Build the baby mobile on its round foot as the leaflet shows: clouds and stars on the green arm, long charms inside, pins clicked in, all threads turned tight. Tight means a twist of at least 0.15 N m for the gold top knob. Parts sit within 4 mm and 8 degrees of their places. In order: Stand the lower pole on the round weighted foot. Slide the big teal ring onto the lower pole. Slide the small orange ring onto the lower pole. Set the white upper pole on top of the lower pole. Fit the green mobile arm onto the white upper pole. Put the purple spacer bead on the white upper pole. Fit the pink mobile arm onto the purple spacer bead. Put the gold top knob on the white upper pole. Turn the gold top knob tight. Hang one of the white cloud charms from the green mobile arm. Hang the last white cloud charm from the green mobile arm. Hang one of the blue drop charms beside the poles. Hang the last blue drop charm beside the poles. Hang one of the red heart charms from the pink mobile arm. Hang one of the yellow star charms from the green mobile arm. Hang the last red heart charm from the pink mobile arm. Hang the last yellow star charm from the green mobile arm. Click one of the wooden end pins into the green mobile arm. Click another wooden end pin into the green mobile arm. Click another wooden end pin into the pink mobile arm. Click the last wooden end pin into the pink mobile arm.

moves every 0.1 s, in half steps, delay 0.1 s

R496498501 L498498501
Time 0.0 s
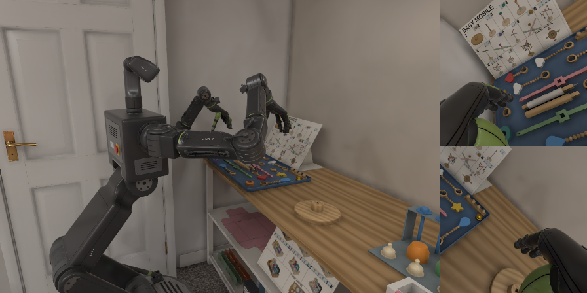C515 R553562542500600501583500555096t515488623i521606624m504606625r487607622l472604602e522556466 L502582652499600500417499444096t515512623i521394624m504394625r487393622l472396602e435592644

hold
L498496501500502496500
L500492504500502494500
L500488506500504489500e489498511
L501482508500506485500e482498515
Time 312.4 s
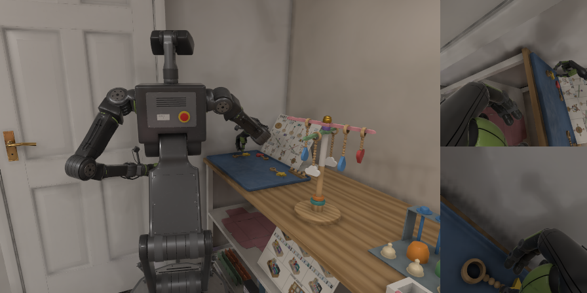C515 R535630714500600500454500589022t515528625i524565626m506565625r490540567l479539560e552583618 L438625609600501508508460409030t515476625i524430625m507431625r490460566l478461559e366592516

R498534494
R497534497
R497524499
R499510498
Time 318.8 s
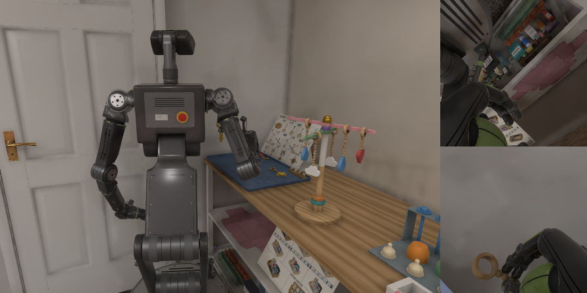C515 R503585655407515534531479593005t515537624i524557626m506558625r490542556l478541551e530603544 L429683601592464514465407492030t515476625i524430625m507431625r490460566l478461559e372611556

R498498501 B497502449
B496502443
B495502437
B496502433
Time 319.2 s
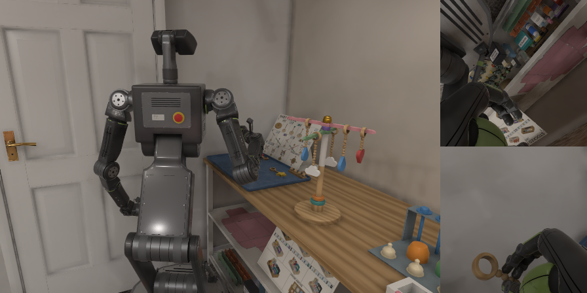C515 R516585645413515548545479587005t515537624i524557626m506558625r490542556l478541551e525603531 L435683602593464500464407497030t515476625i524430625m507431625r490460566l478461559e371611566

Rt501511497r500501500 B496503430
B495503426
B494503423
B495503421
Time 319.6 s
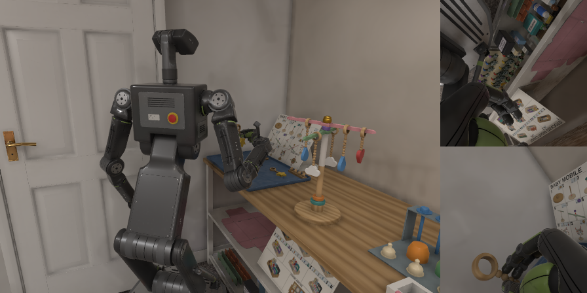C515 R531585626426515565562479576005t515537624i524556626m506558625r490543556l478541551e516603513 L443683602591464480464407505030t515476625i524430625m507431625r490460566l478461559e373611580

B495503419
B494503417
B494503415
B495503415
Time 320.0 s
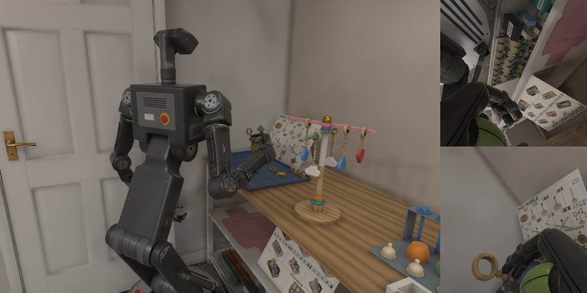C515 R542585602444515581579479558005t515537624i524556626m506558625r490543556l478541551e500603495 L451683599584464458467407513030t515476625i524430625m507431625r490460566l478461559e378611595

B495503416
B494504416
B494504418
B495503420
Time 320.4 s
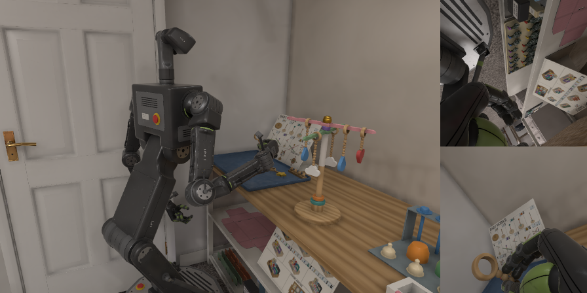C515 R548585574466515593591479536005t515537624i524556626m506558625r490543556l478541551e480603482 L459683595570464438471407521030t515476625i524430625m507431625r490460566l478461559e388611610

B495502422
B495503424
B495503428
B495502433
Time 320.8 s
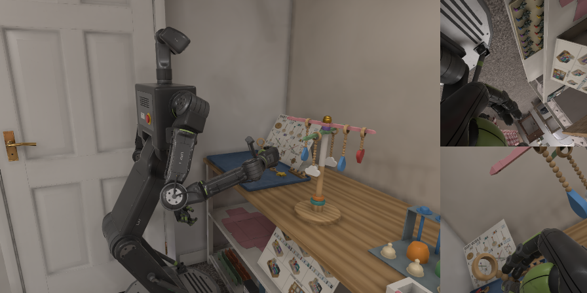C515 R547585547490515598597479513005t515537624i524556626m506558625r490543556l478541551e459603474 L466683589553464423477407528030t515476625i524430625m507431625r490460566l478461559e399611620

B496502437
B496502442
B496502447
B497502452
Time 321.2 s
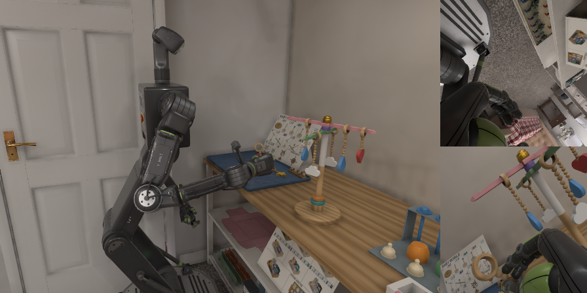C515 R541585526509515599598479494005t515537624i524556626m506558625r490543556l478541551e441603472 L469683583538464415483407532030t515476625i524430625m507431625r490460566l478461559e411611627

B498502458
B498501464
B498501470
B498501477
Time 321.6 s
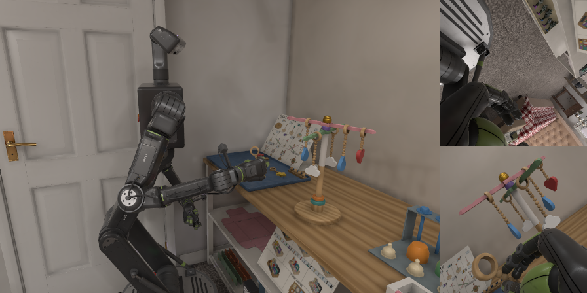C515 R535585513522515597596479482005t515537624i524556626m506558625r490543556l478541551e428603472 L471683579526464410487407534030t515476625i524430625m507431625r490460566l478461559e419611630

Rt503512496 B498501484
B499500490
hold
hold
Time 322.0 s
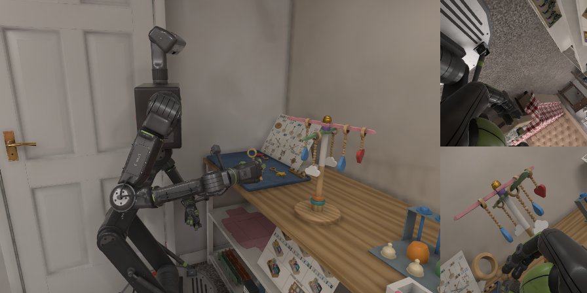C515 R532585508527515595595479477005t515537624i524556626m506558625r490543556l478541551e423603473 L472683577521464409489407534030t515476625i524430625m507431625r490460566l478461559e422611631

hold
hold
hold
R528482474506506504500
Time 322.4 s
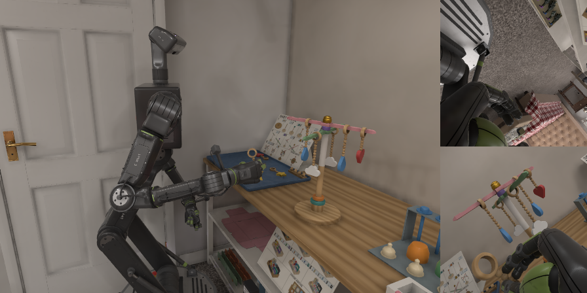C515 R532585508527515595595479476005t515537624i524556626m506558625r490543556l478541551e423603473 L472683577521464409489407534030t515476625i524430625m507431625r490460566l478461559e422611631

R557464443513510510500
R578456424517514515500
R586452417519516516500
R587448414518518514500
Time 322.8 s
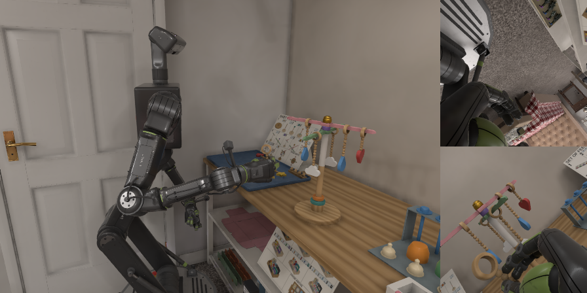C515 R545578495534508594594489467005t515537624i524556626m506558625r490543556l478541551e432602465 L472683577521464409489407534030t515476625i524430625m507431625r490460566l478461559e422611631

R585448421518518514500
R574460452515514511500
R558476484509508507500
R532490500503504503500
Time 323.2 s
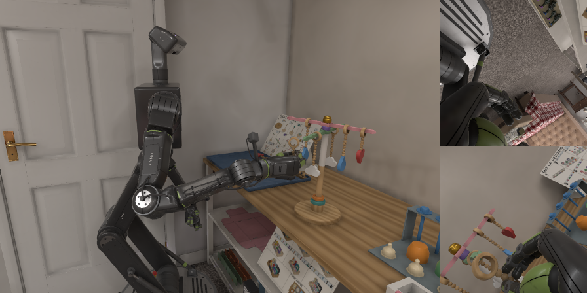C515 R562568481543500590590503457005t515537624i524556626m506558625r490543556l478541551e448597453 L472683577521464409489407534030t515476625i524430625m507431625r490460566l478461559e422611631

hold
hold
R497498503
R500498506t501511496i498492497
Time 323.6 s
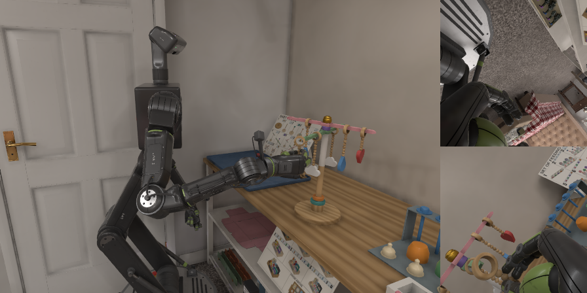C515 R565567481544499590590504456005t515537624i524556626m506558625r490543556l478541551e451596452 L472683577521464409489407534030t515476625i524430625m507431625r490460566l478461559e422611631

R508496516501504504500
R517494526503506507500
R522496530
R525496531
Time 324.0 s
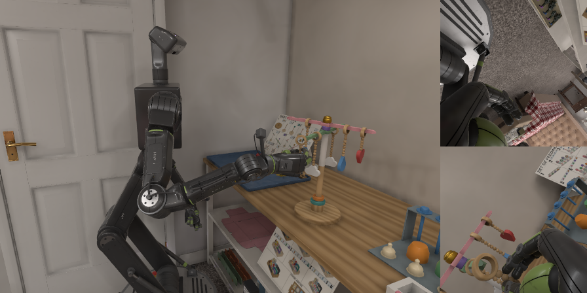C515 R567567484546500589589507454005t515537624i524556626m506558625r490543556l478541551e452596451 L472683577521464409489407534030t515476625i524430625m507431625r490460566l478461559e422611631

R530498533
R534500538
R527504530
R514510518
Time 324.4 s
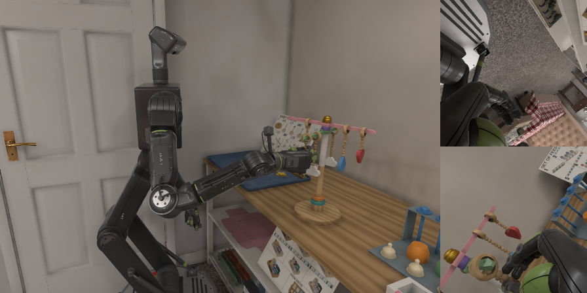C515 R574567492546500589589507454005t515537624i524556626m506558625r490543556l478541551e460597453 L472683577521464409489407534030t515476625i524430625m507431625r490460566l478461559e422611631

R504508509
hold
hold
hold
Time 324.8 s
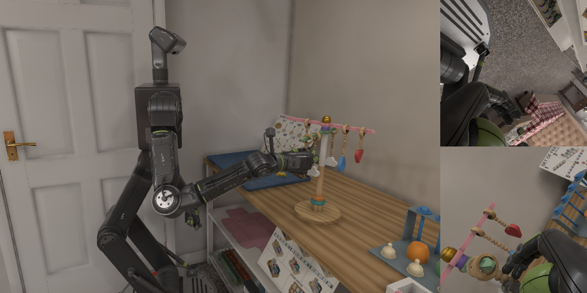C515 R575568493546500589588507454005t515537624i524556626m506558625r490543556l478541551e461598454 L472683577521464409489407534030t515476625i524430625m507431625r490460566l478461559e422611631

R501498502
Rt501507498i499496498m500497499
Rt500501500i500499500m500499500
Rt500498500i500502500m500502500
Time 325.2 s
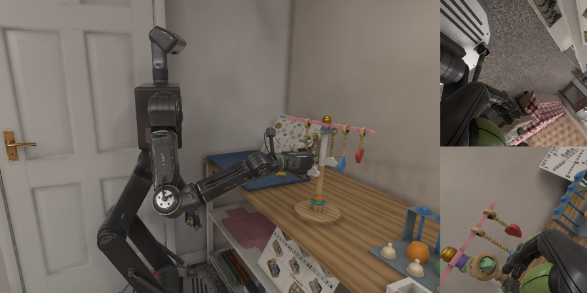C515 R575568493546500589588507454006t515536624i524556625m506558625r490543556l478541551e462598454 L472683577521464409489407534030t515476625i524430625m507431625r490460566l478461559e422611631

Rt500496500i500504500m500504500
Rt500493500i500509500m500508500r500499501l500499501
Rt500490500i500512500m500509500r500500503l501497503
Ri500509500m500507500r500500504l501498505
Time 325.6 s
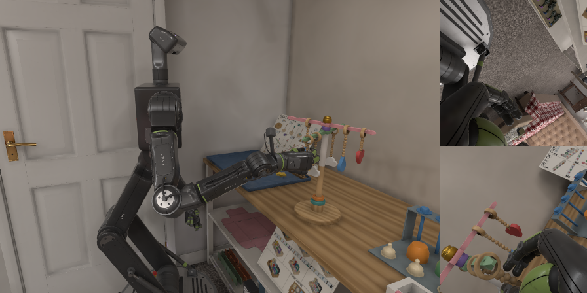C515 R575568493546500589588507454018t514530625i524563626m506564625r490542557l478541552e462598454 L472683577521464409489407534030t515476625i524430625m507431625r490460566l478461559e422611631

Rt501496500i500504500r500499503
Rr500497504l500500502
Rr500498505l500500502
hold
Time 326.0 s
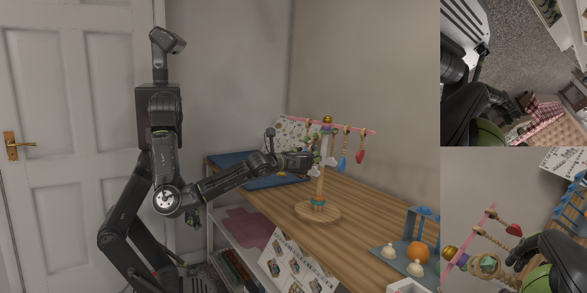C515 R575568493546500589588507454030t515525625i524569626m506569625r490540562l479539556e462598454 L472683577521464409489407534030t515476625i524430625m507431625r490460566l478461559e422611631

Rr500500502l500500502
Rr500500501
Rr500500501l500500502
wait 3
R498498501
hold
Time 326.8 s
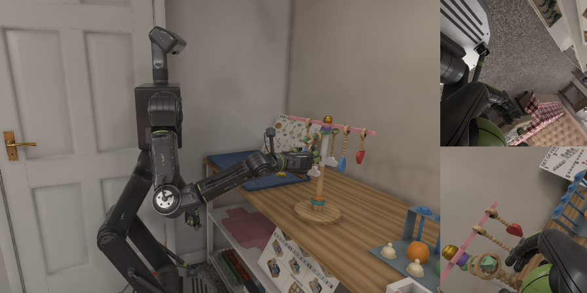C515 R575568493546500589588507454030t515524625i524569626m506569625r490540566l478539559e462598454 L472683577521464409489407534030t515476625i524430625m507431625r490460566l478461559e422611631

hold
R489496483 L498472473499512481500t500496500i500504500m500504500
R476498462 L498442445498526462500t500493498i499503499m500503499
R456498448 L497424426500534451500t501480494i498509498m499509497r500500498l501500498
R445498447 L495416420500538446500t500494498i499503499m500503499r500500499l501500500
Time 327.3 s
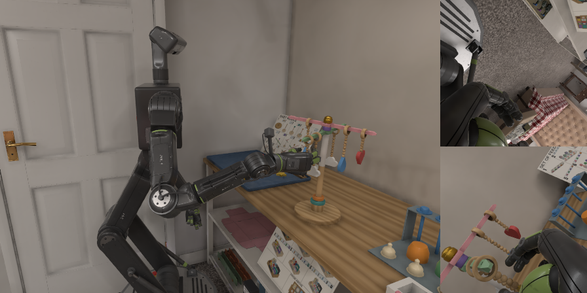C515 R573568489546500589588507454030t515524625i524569626m506569625r490540566l478539559e458596452 L471677571507462408480409536024t515472624i524433625m507433625r490460566l478461559e420610631

R446498457 L495412416500540444500t501487496i499507498m500506498r500500498l500499498
R455498468 L498412417500540444500t500504502i501498501m500499501r500500501l500500501
R475498486 L502414422502540444500t501495499i500503500m500504499r500500498l500500499
R493498498 L501414426502540445500t499513504i501496502m500496502r500500501l500500502
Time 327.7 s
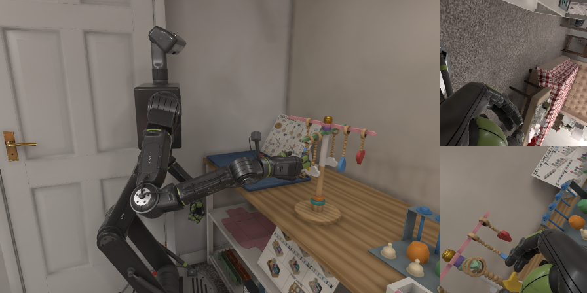C515 R562568478546500589588507454030t515524625i524569626m506569625r490540566l478539559e447595450 L469659553465468412456422545005t516459621i523439624m506439623r490460565l479461558e420610632

L504414428504540445500t499511503m500496502
L506416429507540446500i501496501r500500502
L513418435510540444500
L520420443513538445500
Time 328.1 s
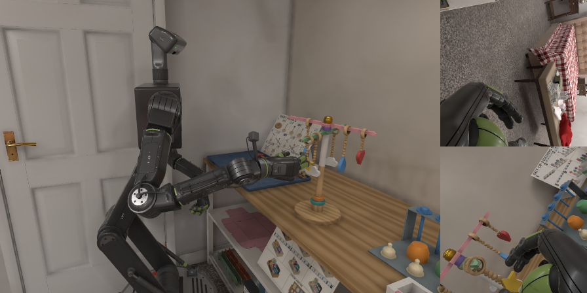C515 R561568478546500589588507454030t515524625i524569626m506569625r490540566l478539559e446595450 L468642537432493427444442559020t515471624i524435625m506435625r490460566l478461560e429612631

L533424453516536447500
L546430463519536445500
L564436483526532445500
L583444504530526445500
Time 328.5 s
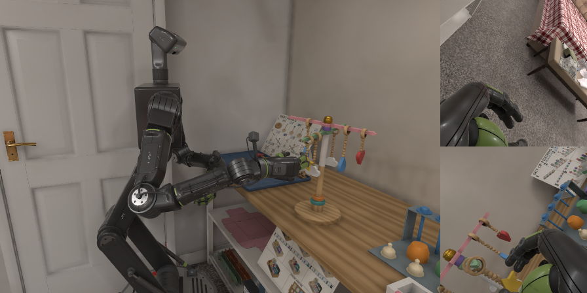C515 R561568478546500589588507454030t515524625i524569626m506569625r490540566l478539559e446595450 L475627527419533451441458569022t515472625i524435625m506435625r490460566l478461560e451612626

R499498503 L596454531532518449500
L600466553532510455500
L599478573530504460500
L593486584527498466500
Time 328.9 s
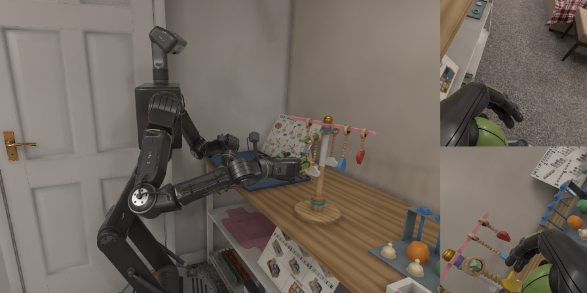C515 R561568478546500589588507454030t515524625i524569626m506569625r490540566l478539559e446595450 L496619533434570474436465569022t515472625i524435625m506435625r490460566l478461560e476603625

L584490594525492471500
L576492601522488474500
L570498608520486479500
L565500612516484481500
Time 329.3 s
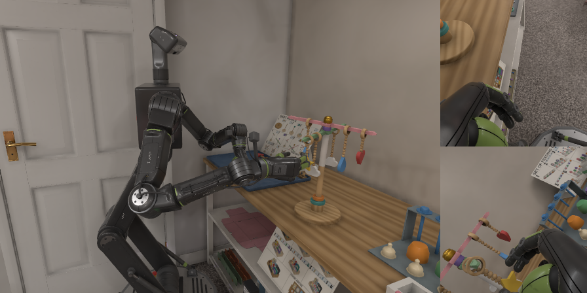C515 R561568478546500589589507454030t515524625i524569626m506569625r490540566l478539559e446595450 L516618553453587487426468559022t515472625i524435625m506435625r490460566l478461560e483595636

L560498614514484482500
L557498617515482483500
L553500619513480484500
L549500620511480485500
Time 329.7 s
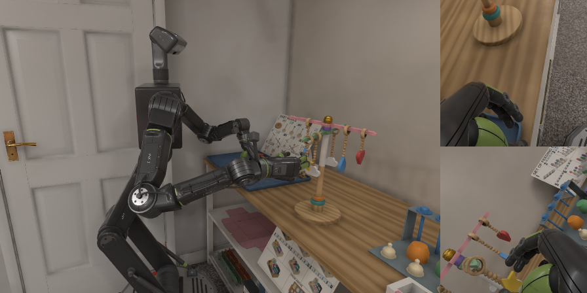C515 R561568478546500589589507454030t515524625i524569626m506569625r490540566l478539559e446595450 L530618578466594493415473545022t515472625i524435625m506435625r490460566l478461560e480589650

L544502624510478487500
L540502624508476488500
L539502627508476488500
L537500627509476490500
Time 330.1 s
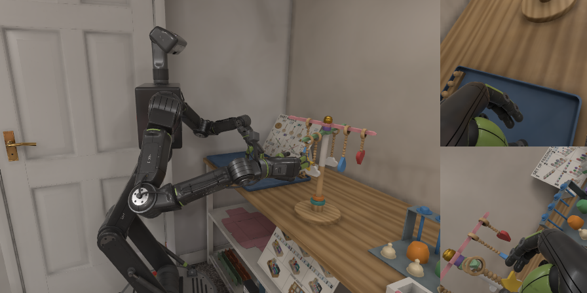C515 R561568478546500589588507454030t515524625i524569626m506569625r490540566l478539559e446595450 L541619605477597495406479528022t515472625i524435625m506435625r490460566l478461560e473584662

L535500628507476491500
L534500626506476489500
L533500627506476489500
L531500628505476491500
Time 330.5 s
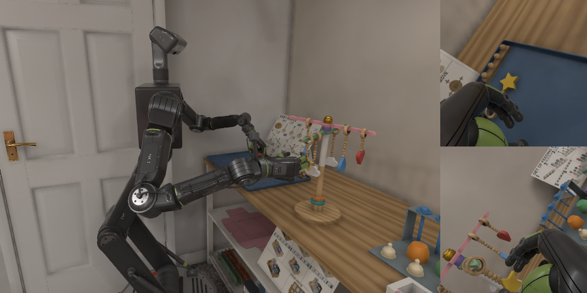C515 R561568478546500589588507454030t515524625i524569626m506569625r490540566l478539559e446595450 L550619633485599497402485510022t515472625i524435625m506435625r490460566l478461560e466579671

L529500628505474491500
L529500628505474491500
L527498629503474492500
L526498627503474492500
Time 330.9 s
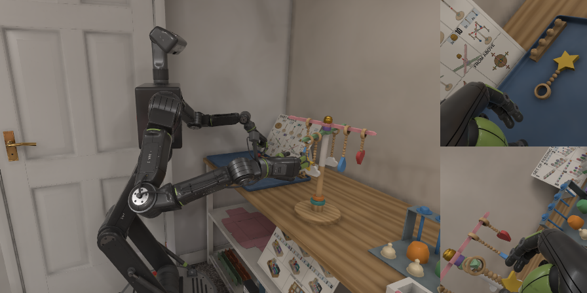C515 R561568478546500589588507454030t515524625i524569626m506569625r490540566l478539559e446595450 L557620661491600498401491491022t515472625i524435625m506435625r490460566l478461560e463575675

L525500630505474491500e515482505
L526502627505476491500
L526508621503476492500
L522520605504478494500
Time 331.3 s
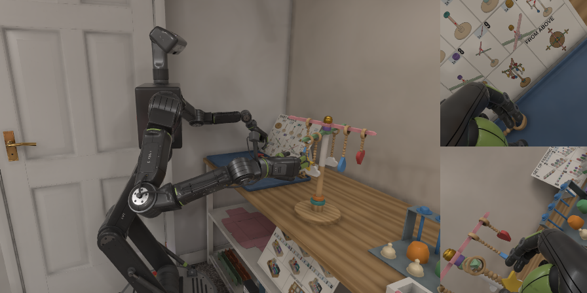C515 R561568478546500589588507454030t515524625i524569626m506569625r490540566l478539559e446595450 L563620690497600499404496472022t515472625i524435625m506435625r490460566l478461560e466572675

L514540563503486497500
L504554522
L501538502
hold
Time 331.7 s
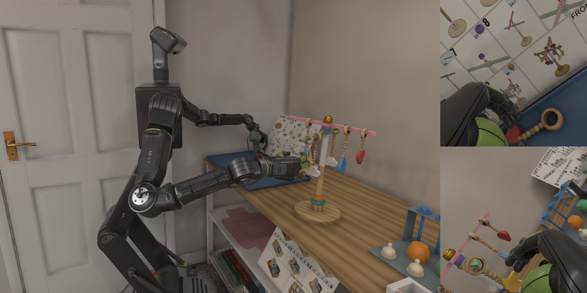C515 R561568478546500589588507454030t515524625i524569626m506569625r490540566l478539559e446595450 L566629705499600499408499462022t515472625i524435625m506435625r490460566l478461560e473572671

L499498496
hold
hold
hold
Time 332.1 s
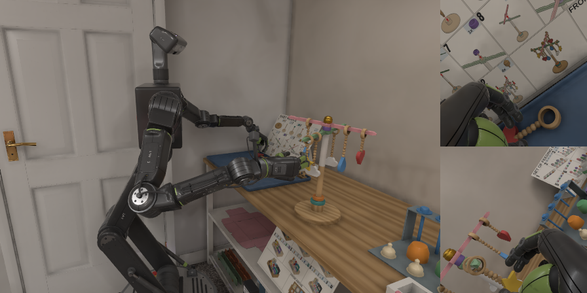C515 R561568478546500589588507454030t515524625i524569626m506569625r490540566l478539559e445595450 L567630705499600500408499462022t515472625i524435625m506435625r490460566l478461560e474573671

R499498498
R499498496 L497496497
hold
hold
hold
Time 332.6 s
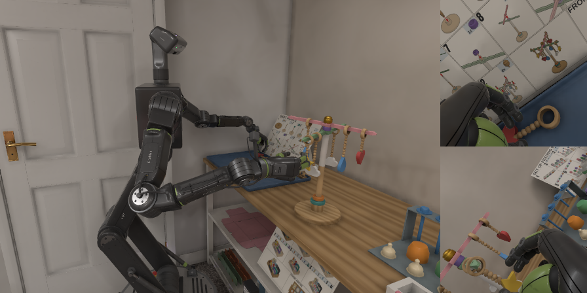C515 R561568478546500589588507454030t515524625i524569626m506569625r490540566l478539559e446595450 L566630704499600500408499462022t515472625i524435625m506435625r490460566l478461560e473573671

L504512500501500497500
L509526501
L506530500
L500524500
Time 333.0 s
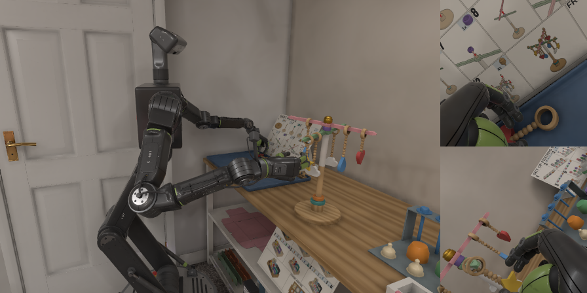C515 R561568478546500589588507454030t515524625i524569626m506569625r490540566l478539559e446595450 L568634705500600500408500462022t515472625i524435625m506435625r490460566l478461560e475574669

L495516498
R496498500 L491510499
L491508499
L493506498
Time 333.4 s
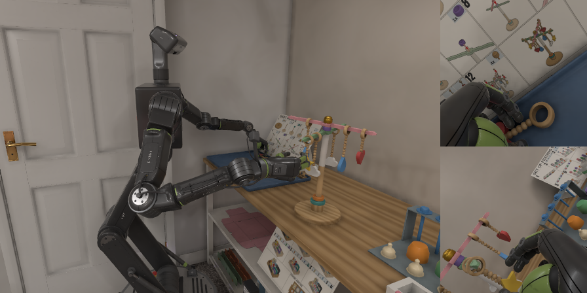C515 R561568478546500589588507454030t515524625i524569626m506569625r490540566l478539559e445595450 L567638704500600501408500462022t515472625i524435625m506435625r490460566l478461560e476575668

hold
hold
Lt500494500i500505500m500505500
hold
Lt500494500i500506500m500506500
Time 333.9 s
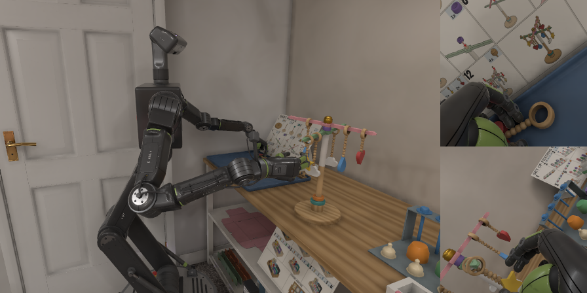C515 R561568478546500589588507454030t515524625i524569626m506569625r490540566l478539559e445595450 L567639704500600501408500462020t515471625i524436626m506436626r490460566l478461560e475575668

Lt500494500i500506500m500506500
Lt500494500i500506500m500506500
Lt500498500i500506500m500501500
Lt500497499i500503500m500502499
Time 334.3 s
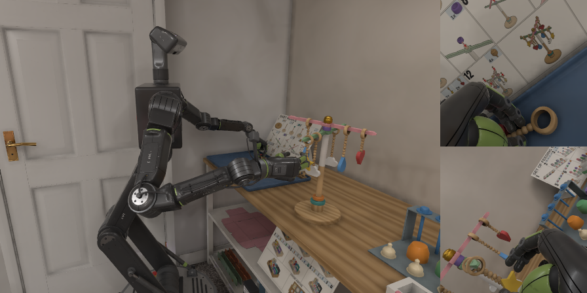C515 R561568478546500589588507454030t515524625i524569626m506569625r490540566l478539559e445595450 L567639704500600501408500462007t515465625i524443626m506443626r490460566l478461560e475575668

Lt501492498i499503499m500504498r500500499l500500499
Lt501487496i498504497m500506497r500500497l500500497
Lt501484495i498506497m499507497l501500497
L498494501t501485495r500500497
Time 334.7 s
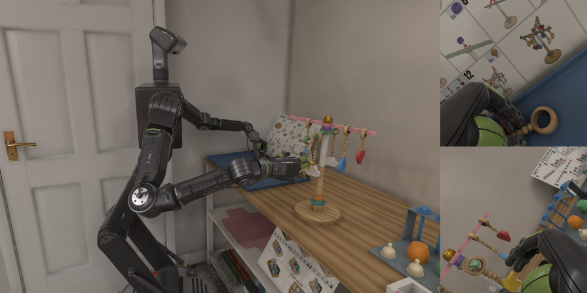C515 R561568478546500589588507454030t515524625i524569626m506569625r490540566l478539559e445595450 L567639704500600501408500462005t515464625i524444626m507443626r490460564l478461558e475575668

L500470500t501486495r500500497l501499498
L499442496m500507497l501499498
L501420474492496497500t501487496r500500497l500500498
L501414448484494493500l500500498
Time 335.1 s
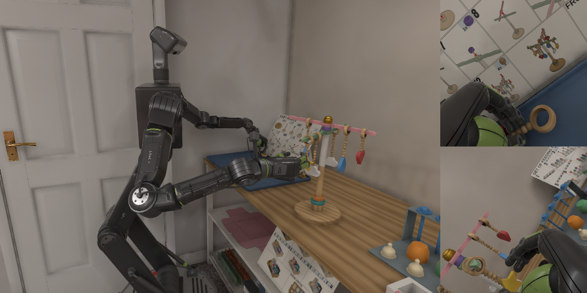C515 R561568478546500589588507454030t515524625i524569626m506569625r490540566l478539559e445595450 L567631703500600500408500461005t515463625i524444626m506443626r490460561l479460555e473574670

L505424419475490491500r500499497l500500498
L506438401467488487500e478504509
R499500498501500502500 L506446390464488486500r500499498l500499498e479508506
L504448389464488486500
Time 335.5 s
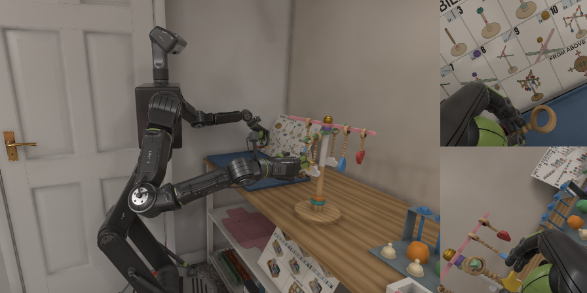C515 R561568478546500589588507454030t515524625i524569626m506569625r490540566l478539559e445595450 L569615685510598481411500454005t515464625i524444626m506443626r490459558l479460553e467574674

R498498501 L501450388465488488500
L499450389464488486500r499499499l500499499
L497454387466490485500
L492454387468492485500
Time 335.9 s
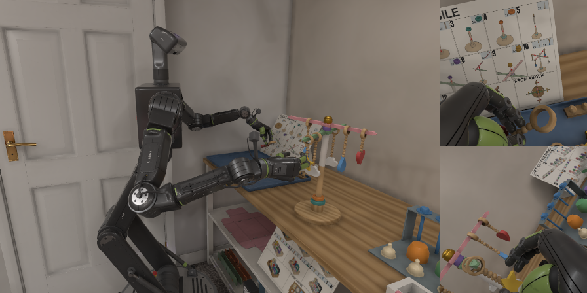C515 R561568478546500589588508454030t515524625i524569626m506569625r490540566l478539559e446595450 L570605659523588459416497446005t515464625i524444626m506443626r490458557l478458551e463577673

L490454388468492485500r500499499
L488456387468492485500
L486456387470494484500
L486456387472496483500
